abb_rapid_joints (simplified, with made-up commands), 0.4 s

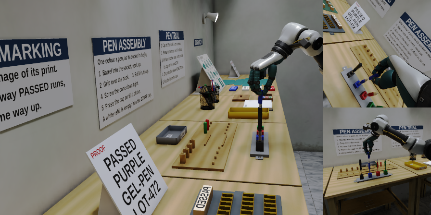R joints 14 4 108 -18 -85 26, 492 -315 203, 6 -7 -100, 86 -51 9, 5, tips 15 37 124, 24 56 125, 5 57 125, -10 43 56, -22 42 51. Torso joints 457. Base. Camera 1478 355 394, -62 -76 -20, -77 64 -5
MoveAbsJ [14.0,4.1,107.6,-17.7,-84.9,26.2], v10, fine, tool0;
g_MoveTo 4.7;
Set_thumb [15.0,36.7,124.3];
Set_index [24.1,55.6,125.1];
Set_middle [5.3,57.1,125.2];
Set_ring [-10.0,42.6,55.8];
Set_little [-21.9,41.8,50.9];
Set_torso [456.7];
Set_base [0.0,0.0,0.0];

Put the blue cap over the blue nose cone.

MoveAbsJ [11.8,3.7,103.2,-18.7,-79.1,27.9], v100, fine, tool0;
g_MoveTo 0.0;
Set_thumb [15.3,47.0,121.2];
Set_index [23.0,51.9,124.0];
Set_middle [5.3,50.8,122.4];
Set_ring [-10.0,42.4,55.8];
Set_little [-21.5,41.8,50.8];
